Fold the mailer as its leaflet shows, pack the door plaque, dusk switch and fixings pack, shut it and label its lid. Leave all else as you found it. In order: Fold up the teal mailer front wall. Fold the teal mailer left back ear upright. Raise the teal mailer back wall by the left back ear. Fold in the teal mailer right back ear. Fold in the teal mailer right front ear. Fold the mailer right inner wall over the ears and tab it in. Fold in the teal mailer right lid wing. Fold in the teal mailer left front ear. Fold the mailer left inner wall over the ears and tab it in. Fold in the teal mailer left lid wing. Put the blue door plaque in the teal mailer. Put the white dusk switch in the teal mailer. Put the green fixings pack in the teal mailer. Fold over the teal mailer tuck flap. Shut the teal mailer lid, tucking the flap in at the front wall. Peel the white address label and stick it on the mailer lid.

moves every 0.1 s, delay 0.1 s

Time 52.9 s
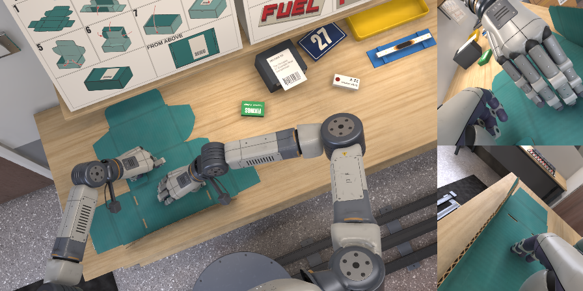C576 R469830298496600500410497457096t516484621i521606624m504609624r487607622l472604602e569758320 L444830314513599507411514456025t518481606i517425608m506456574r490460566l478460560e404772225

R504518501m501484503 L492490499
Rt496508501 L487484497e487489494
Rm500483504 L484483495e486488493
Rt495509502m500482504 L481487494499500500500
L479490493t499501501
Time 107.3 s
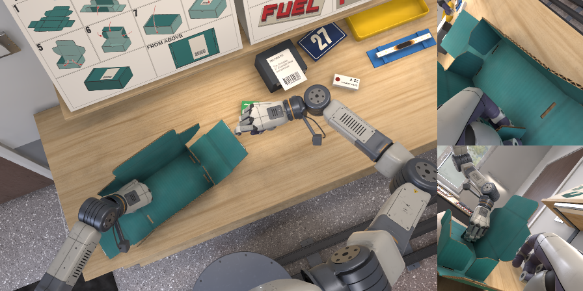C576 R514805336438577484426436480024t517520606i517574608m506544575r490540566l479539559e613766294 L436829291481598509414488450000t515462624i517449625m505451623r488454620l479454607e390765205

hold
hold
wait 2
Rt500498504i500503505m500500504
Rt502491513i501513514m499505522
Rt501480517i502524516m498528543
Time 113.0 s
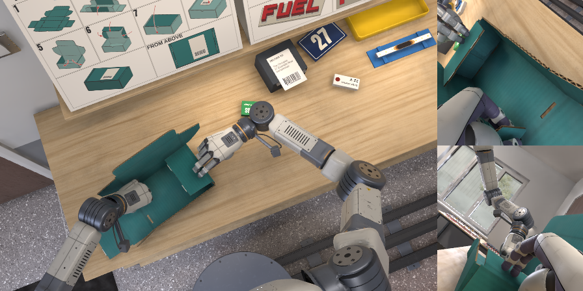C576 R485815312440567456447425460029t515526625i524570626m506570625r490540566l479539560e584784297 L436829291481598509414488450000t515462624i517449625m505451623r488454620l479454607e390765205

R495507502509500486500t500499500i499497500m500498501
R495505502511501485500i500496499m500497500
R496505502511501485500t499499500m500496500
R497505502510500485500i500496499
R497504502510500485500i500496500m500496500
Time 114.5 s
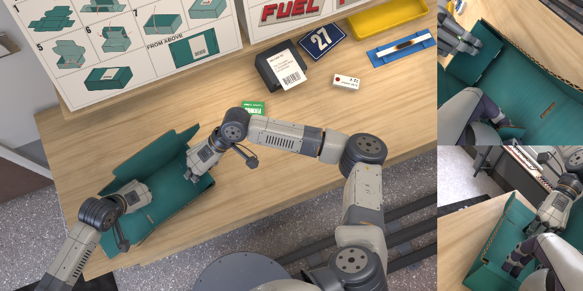C576 R483819312491599493420489441027t515525625i523567625m506567624r490540566l479539560e582769311 L436829291481598509414488450000t515462624i517449625m505451623r488454620l479454607e390765205

Ri500500501
Rt500506500i500502501m500501501
Rm500501500
Ri500501500
Rt500505500
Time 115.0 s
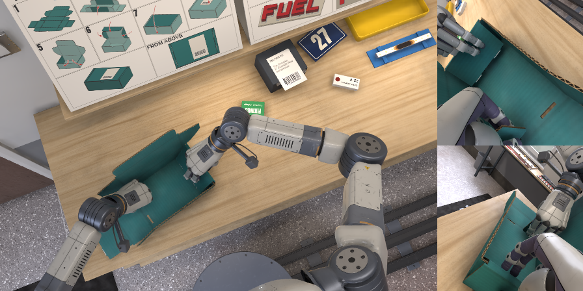C576 R483819312492599494420490441025t515529625i524570626m506570625r490540566l479539560e582769311 L436829291481598509414488450000t515462624i517449625m505451623r488454620l479454607e390765205

Rt501508498i499493499m500495499r500500499l500500499
Rt502522492i498486496m499488496r500500497l501500498
Rt504533484i497480493m499482493l501500497
Rt504534483i498482493m499484493r500500497
Ri499486496m500488496r500500497l501500497
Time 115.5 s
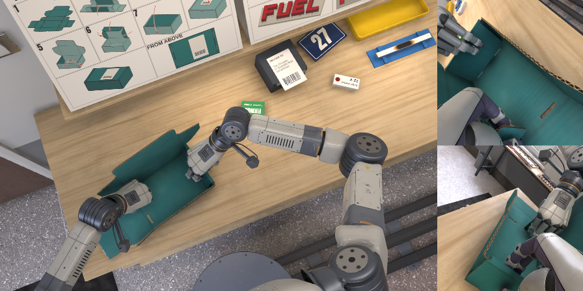C576 R484820312492600494420490441010t515537623i523562624m506562623r490540564l479539557e582769311 L436829291481598509414488450000t515462624i517449625m505451623r488454620l479454607e390765205

Rt504529486r500500497
Rr500500497l500500498
R496499502499500502500t504530485i498489496m499491496r500500497l500500498
R497499503497500504500t504531485i498488496m499490496l500500498
R497499503496500505500r500501497l500501498
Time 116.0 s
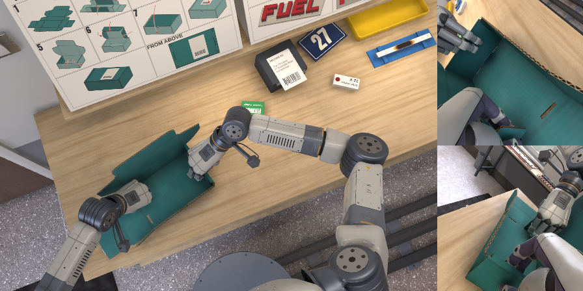C576 R484820312491599493420489441004t515539622i523558623m506558622r490540559l479539554e583769311 L436829291481598509414488450000t515462624i517449625m505451623r488454620l479454607e390765205

R497499503497500504500
Rm499489495l500501499
R496499502499500501500
Rt503529484i497486494m499488494r499501499l500501499
hold
hold
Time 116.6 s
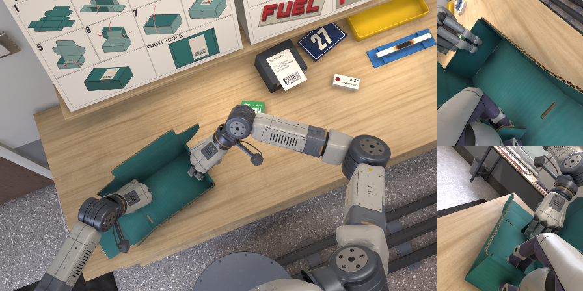C576 R484820313487599490421484442003t515540622i523559624m506559623r490541557l478541552e584770310 L436829291481598509414488450000t515462624i517449625m505451623r488454620l479454607e390765205

R496502502t502524489i499489496m500491496r500502499l500501499
R495506502500500499500t501519492i499492497m500493497
R495509501501500498500t501516494i500493498m500495498
R495511501t500514494i499495498m500496498
R495514501501500498500t500513495m500497499
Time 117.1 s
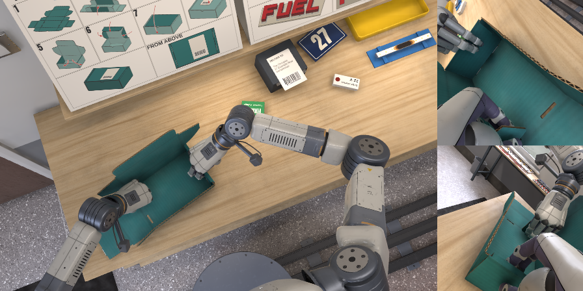C576 R484820313488599491420485441004t515539623i523559624m506559623r490543556l478542551e583770310 L436829291481598509414488450000t515462624i517449625m505451623r488454620l479454607e390765205

R496516501t502512496
R496514501t502511496i500496499 L496519498
R496516501m499498499
R497517501t501511496i500497499
R497518501
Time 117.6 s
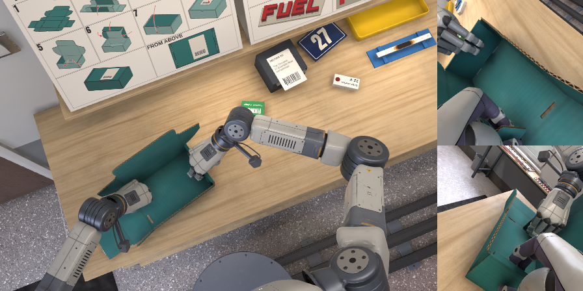C576 R484822313488599493420486441005t515538623i523558624m506559623r490544555l478542550e583770310 L436829291481598509414488450000t515462624i517449625m505451623r488454620l479454607e390765205

R497519501t501511497
R497519501
R497519501
R498519501
R498519501
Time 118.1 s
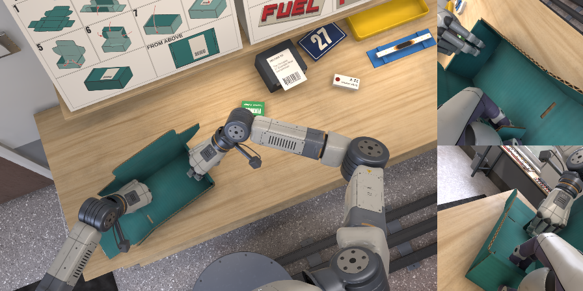C576 R484822313487599494421486441006t516537623i523558624m506558623r490544554l478542550e583771309 L436829291481598509414488450000t515462624i517449625m505451623r488454620l479454607e390765205

Ri499498500m500499500
hold
R498519501t501511496
hold
Rt500508498i500499500
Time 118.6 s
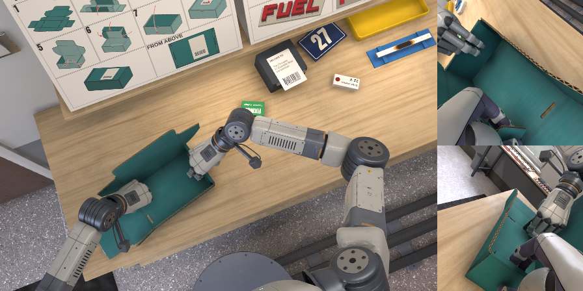C576 R484822313487599495421486441006t516537623i523558624m506558623r490544554l478542550e583771309 L436829291481598509414488450000t515462624i517449625m505451623r488454620l479454607e390765205

R498516501t500502500m500499500r500500501 L496520498
R499514501t500499500i500501500m500501500r500500501
R500511501t500497500i500504500m500504500r500500501
R500509501t500494500i500506500m500507500
R501506501t500480500i500519501m500519502r500499504l500500503
R501504501t500480500i501517501r500497509l501497504
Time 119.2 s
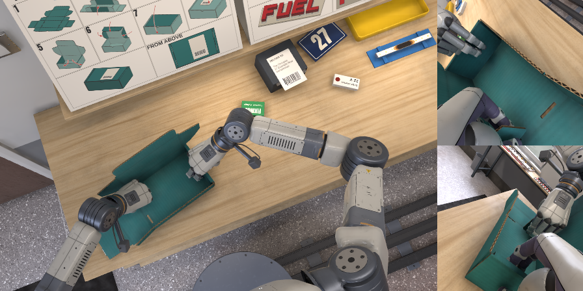C576 R483822313487599494420486441013t515533624i523561624m506561623r490543554l478542550e583771309 L436829292481598510414488450000t515462624i517449625m505451623r488454620l479454607e390765205

R501501501t500486500i501514500l500498505
R500500501i501505500m501505500r500498511l501498506 L496519498
R500498502i500502500r499500510
R499497503r499500508l501500504
Rr499501506
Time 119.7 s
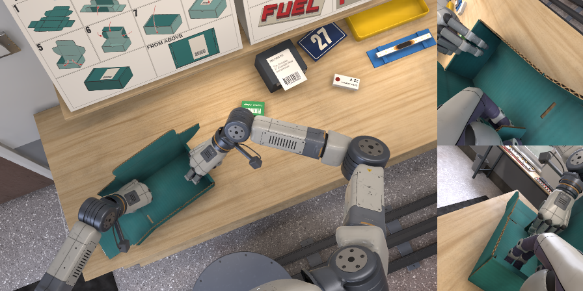C576 R485821312489599492420487441049t515514624i524579625m506579625r490540567l478539558e584770309 L436829292481598509414488450000t515462624i517449625m505451623r488454620l480454607e390765205

R498496502r501500500l500500501
R498479502r501499497
R501464505
R512464514r500500496
R523475522498501500500
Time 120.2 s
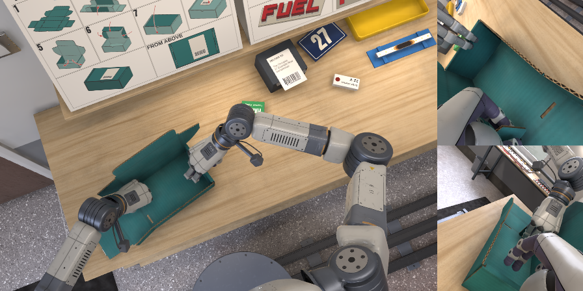C576 R485812312489599492420487441050t515514624i523579625m507579625r490539568l478539560e585767311 L436829292481598509414488450000t515462624i517449625m505451623r488454620l480454607e390765205

R525485526495508501500
R519492525492516501500
R510496522488524501500
R504498521485529501500e520495492
R501499520484531502500e520495491
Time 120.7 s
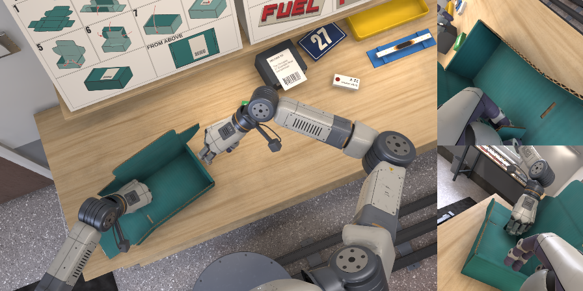C576 R495803322485598485411480460050t515514624i523579625m507579625r490540566l478539560e596762309 L436829292481598509414488450000t515462624i517449625m505451623r488454620l480454607e390765205

R501500519484532502500
R502499518484532502500
R502499519484532502500
R501499519484532502500
R501500518484532502500
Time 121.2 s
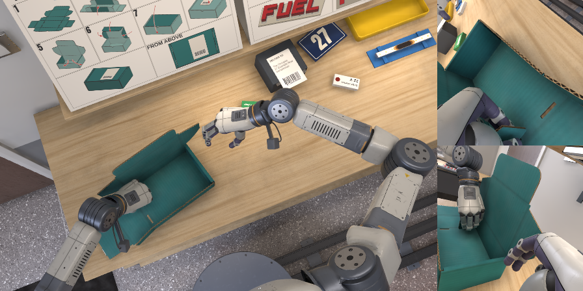C576 R496801330469591471405474519050t515514624i523579625m507579625r490540566l478539560e606759305 L436829292481598509414488450000t515462624i517449625m505451623r488454620l480454607e390765205

R502500517484532502500
R502499517485532502500
R501499517484532502500
R501499517484532502500e506506491
R501499517483532501500e502516489
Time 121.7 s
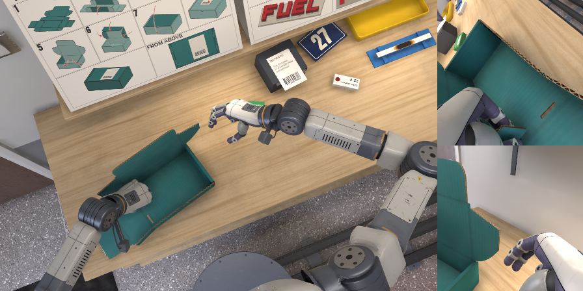C576 R498800337449581471432483571050t515514624i523579625m507579625r490540566l478539560e613755302 L436829292481598509414488450000t515462624i517449625m505451623r488454620l480454607e390765205

R498499518484529502500
R486498525487515505500
R473498531489501509500
R463497535492490511500
R458496531494488512500
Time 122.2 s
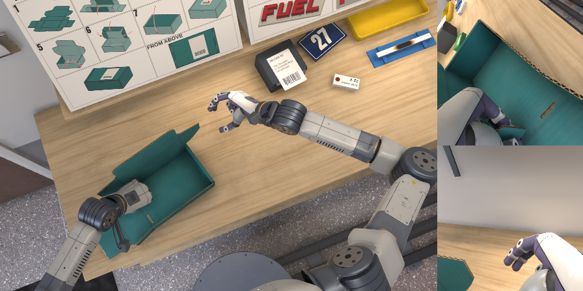C576 R493797347434569471460500592050t515514624i523579625m507579625r490540566l478539560e608762301 L436829292481598509414488450000t515462624i517449625m505451623r488454620l480454607e390765205

R453497516497492508500
R454500501
R469502496
R487502499500500500500
hold
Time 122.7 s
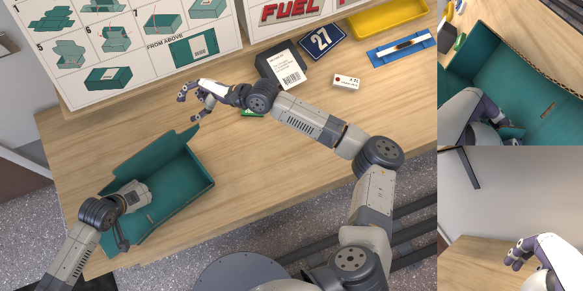C576 R473795352431560459449500586050t515514624i523579625m507579625r490540566l478539560e590768309 L436829292481598509414488450000t515462624i517449625m505451623r488454620l480454607e390765205

hold
hold
R497503503
R498503501
R501504492499501499500
R504504482
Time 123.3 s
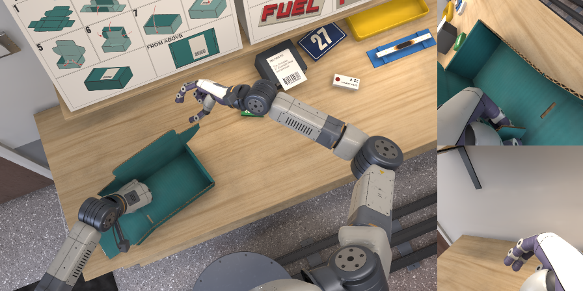C576 R473795351431560460449500586050t515514624i523579625m507579625r490540566l478539560e590768309 L436829292481598509414488450000t515462624i517449625m505451623r488454620l480454607e390765205

R507504477499501499500
R507503477
R504503476500500499500
R498503476501498498500
R491502477502495496500e499499501
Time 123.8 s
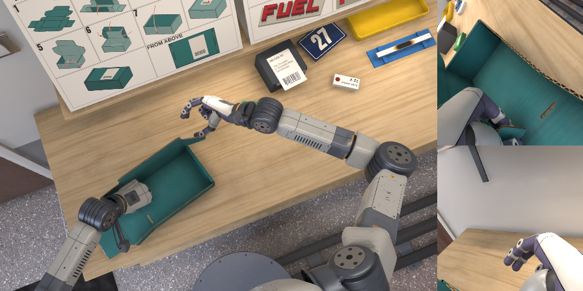C576 R477796338431561460450500587048t515516624i523579625m507579625r490540566l478539560e598768305 L436829292481598510414488450000t515462624i517449625m505451623r488454620l480454607e390765205

R483502478503492495500t501497501e491499506
R477502481502491495500t502496501
R476502485501492496500
R483502492501495498500t503496500
Rt503497500
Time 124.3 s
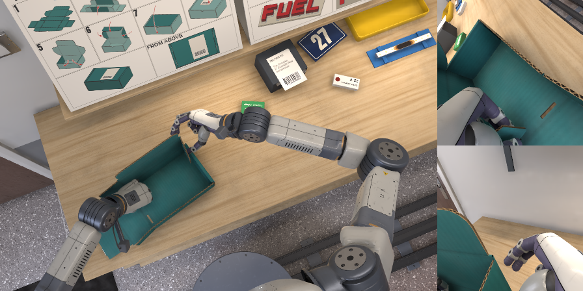C576 R470796328441567455440501580050t513514625i523579625m507579625r490540566l478539560e593768307 L436829292481598510414488450000t515462624i517449625m505451623r488454620l480454607e390765205

Rt503498500
Rt503499500
Ri500499500
R496502502t501512500i500488500m500489500
R494502501499499500500
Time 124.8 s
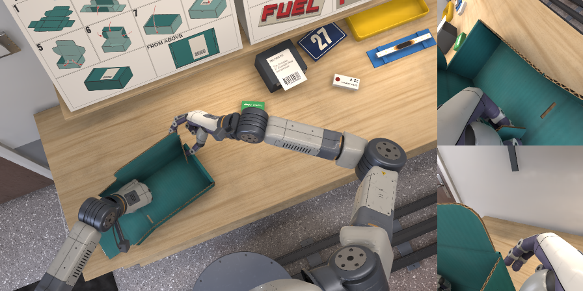C576 R470796328441567455439500580051t514512624i523578625m507579625r490540566l478539560e592768307 L436829292481598510414488450000t515462624i517449625m505451623r488454620l480454607e390765205

R493503500499498499500t501512500i500488500m500489500
R493503500t500511500i500489500m500489500
R493503499500499500500t500511500i500495500m500490500
R493503499500499500500t500499500i500501500m500495501
R492503499500498500500t502509497i499496498m499498498
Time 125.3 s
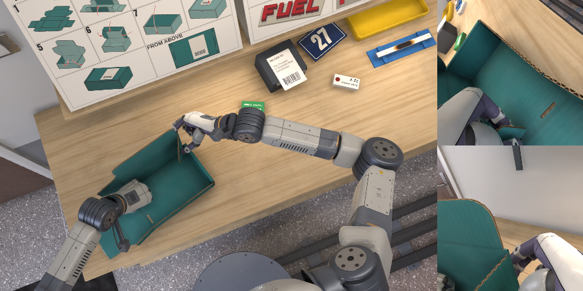C576 R468796326442567454438500578022t514525625i524563626m507562626r490540566l478539560e591768308 L436829292481598509414488450000t515462624i517449625m505451623r488454620l480454607e390765205

R491503499499498500500t504522492i498488496m499492495r500500497l501500498
R491503499499498500500t506536485i498482493m499487492
R491502500499498500500t505532486i498483494m499486493r500500497l501500497
R492501501499498501500t503523491i498485495m499487495r500500497l501500497
R491502501499498501500t502520492i497486495r500500497
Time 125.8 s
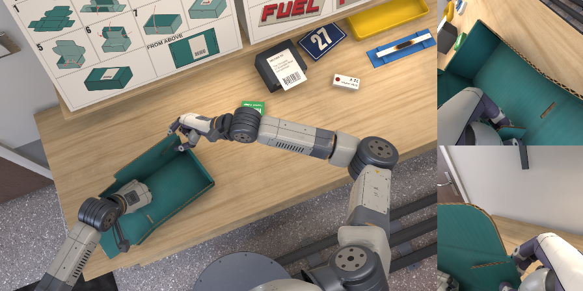C576 R465796325443567451435500576001t516540620i523556623m505556621r490540563l479539557e588769308 L436829292481598510414488450000t515462624i517449625m505451623r488454620l480454607e390765205

Rt502522490i497485494m500488495r500500497l500500498
R492503499m500489495r500500497l500500498
Rt502520492i499488496m500492497l500500498
Rt501516494i500490496m500493498r500501497l500501498
Rt501513495i500492497m501495498l500501498
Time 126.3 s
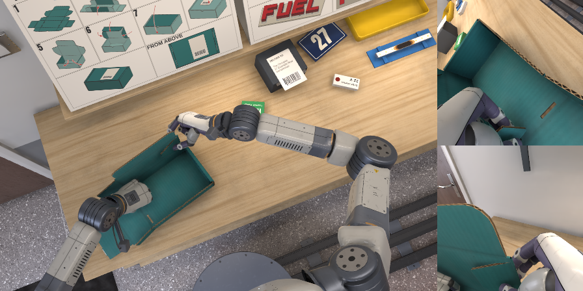C576 R465795326443566451434500575001t515538622i522554624m505554622r491540558l479540553e587769309 L436829292481598509414488450000t515462624i517449625m505451622r488454620l480454607e390765205

R495505499t500508498i500495499m500497499
R497505499499500499500t500503499i499499499m500499499r500499501l500499501
R499505500499502499500t500499500i499501500m499501500l500499501
R501505501499503500500t500498500i500504500m499503500
R502503503499503500500t500495500i500507500m499506500r500500501l500500501
R503502504500503500500t501480501i500520501m500518501r500500502l501500503 L496519497
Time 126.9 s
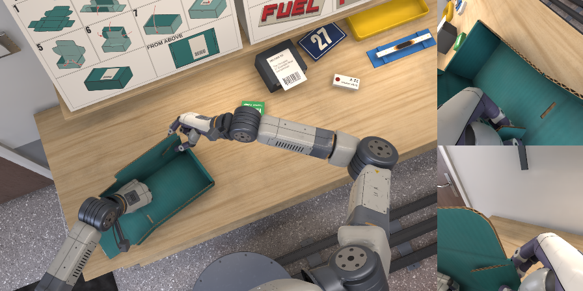C576 R465796326442566452436500577005t514535622i522556624m504556623r491539558l478539553e588769308 L436829292481598509414488450000t515462624i517449625m505451622r488454620l480454607e390765205

R504503505500503500500t501475501i500522500m501523501r499501505l500500503
R505503506500503500500t501475501i501518501m502521502l501499503
R506502507499503499500t501483499i502507500m502509501r500500503l500499503
R510502511499503499500t501495500m501501501r500500502l500500502
R515502515500503500500t500505500i501499500r500500502l500500502
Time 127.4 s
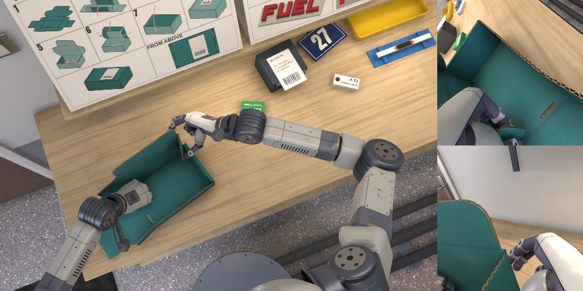C576 R469796327440566455440500580059t515506624i523580625m506581625r490540563l479539557e591769307 L436829292481598509414488450000t515462624i517449625m505451622r488454620l480454607e390765205

R518502518500503500500t499509501
R522503519500501499500t499508501r500500502
R532506524504497498500
R544507526508492497500
R552501520512487495500
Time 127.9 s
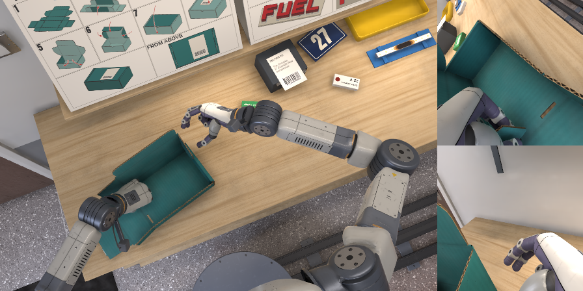C576 R480797335440567457441499581051t515514624i524579625m506580625r490540566l479539559e600764306 L436829292481598509414488450000t515462624i517449625m505451622r488454620l480454607e390765205

R550492507516482494500
R537485484519479492500
R520482463521477492500
R502487448520477492500
R488496444519478492500
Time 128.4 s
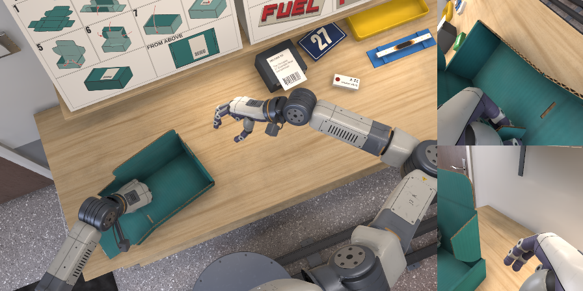C576 R502792332460584464419486558050t515514624i524579625m506580625r490540566l479539559e615752302 L436829292481598509414488450000t515462624i517449625m505451622r488454620l480454607e390765205

R477506444518478492500
R470515448518479492500
R463524454518480492500e462529515
R458529463519480493500
R453532475519479493500
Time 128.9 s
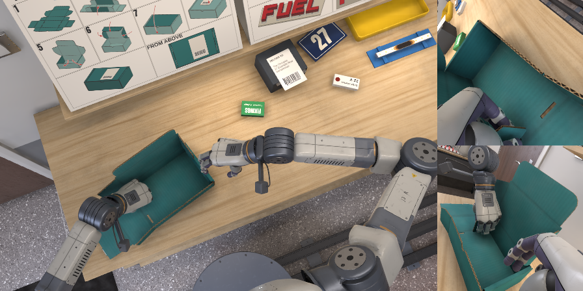C576 R493796305482597484403485519050t515514624i524579625m506580625r490540566l479539559e607758305 L436829292481598509414488450000t515462624i517449625m505451622r488454620l480454607e390765205

R449533488520478492500
R447527506520478492500
R451522517518480493500
R469523516511488496500
R487527508
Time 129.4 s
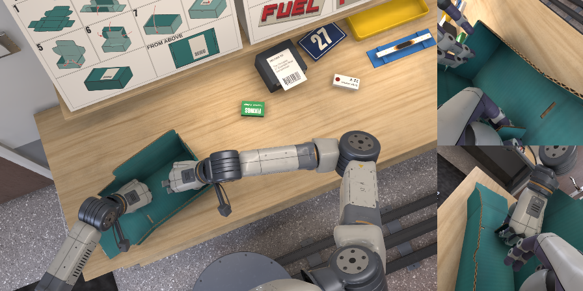C576 R470810302495599514402498479050t515514624i524579625m506580625r490540566l479539559e576769313 L436829292481598509414488450000t515462624i517449625m505451622r488454620l480454607e390765205

R498530504
R499530502
R498530502
R498528502
R499519502
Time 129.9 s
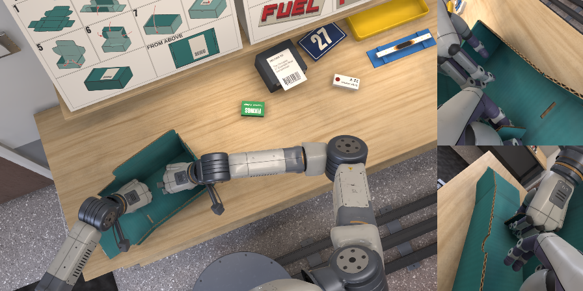C576 R467823304496598518403500476050t515514624i524579625m506580625r490540566l479539559e573773310 L436829292481598509414488450000t515462624i517449625m505451622r488454620l480454607e390765205

hold
hold
hold
R498503503
R498506503
R498509502
